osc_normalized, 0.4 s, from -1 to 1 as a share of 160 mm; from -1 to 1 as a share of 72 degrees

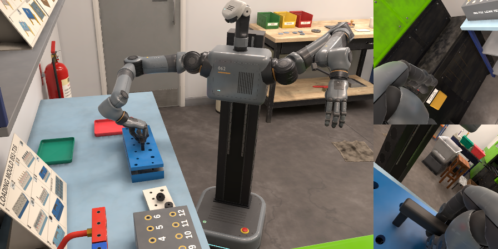R 431 -365 94, -6 10 -99, -52 85 12, 0, tips 17 42 122, 24 54 123, 6 48 122, -13 42 57. L 426 403 330, -1 0 -100, -100 -7 1, 96, tips 17 13 122, 29 -106 123, 6 -107 125, -18 -107 121. Base. Camera 1756 254 928, -85 -26 -46, -29 96 1

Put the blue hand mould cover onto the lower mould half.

[0.002, -0.003, -0.062, 0.000, 0.000, 0.000, 1.00, 0.000, 0.000, 0.000, 0.000, 0.000, 0.000, 0.000, 0.000, 0.000, 0.000, 0.000, 0.000, 0.000, 0.000, 0.000, 0.000, 0.000, 0.000, -1.00, 0.000, 0.000, 0.000, 0.000, 0.000, 0.000, 0.000, 0.000, 0.000, 0.000, 0.000, 0.000, 0.000, 0.000, 0.000]
